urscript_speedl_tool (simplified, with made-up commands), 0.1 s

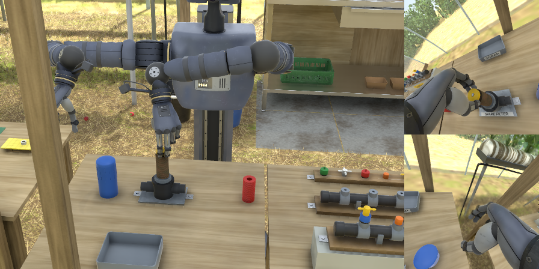R -395 714 1294, 23 95 -21, -68 0 -74, 56, tips 15 12 125, 24 82 125, 6 82 125, -10 40 66, -22 39 60. L -114 766 1286, 0 100 -1, -26 1 97, 24, tips 16 -27 125, 24 -65 126, 6 -66 126, -10 -43 56, -22 -42 51. Base. Camera 930, 0 49 87, 100 0 0

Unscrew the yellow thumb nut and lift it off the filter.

right: speedl(in_tool([0.000, 0.000, 0.000, 0.00, 0.00, 0.00]), a=5)
right: rq_move(106)
right: set_thumb([0.000, 0.000, 0.000])
right: set_index([0.000, 0.000, 0.000])
right: set_middle([0.000, 0.000, 0.000])
right: set_ring([0.000, 0.000, 0.000])
right: set_little([0.000, 0.000, 0.000])
left: speedl(in_tool([0.000, 0.000, 0.000, -0.03, 0.01, -0.55]), a=5)
left: rq_move(231)
left: set_thumb([-0.011, 0.150, 0.055])
left: set_index([0.014, -0.083, 0.025])
left: set_middle([0.000, -0.076, 0.035])
left: set_ring([0.000, 0.000, 0.000])
left: set_little([0.000, 0.000, 0.000])
set_base([0.000, 0.000, 0.00])
